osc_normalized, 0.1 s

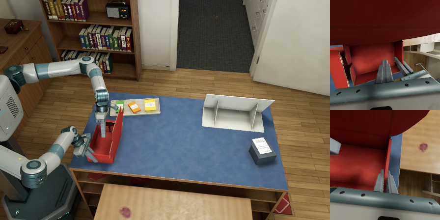R 601 -65 27, 42 0 -91, 0 -100 0, 9. L 633 50 124, 0 -37 -93, 7 -93 37, 0. Base. Camera 1117 -955 1429, -7 69 -72, 99 11 1

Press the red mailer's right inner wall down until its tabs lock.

[0.000, 0.000, 0.000, 0.000, 0.000, 0.000, 0.88, 0.021, -0.127, -0.021, -0.069, -0.001, -0.003, 0.99, 0.000, 0.000, 0.000]
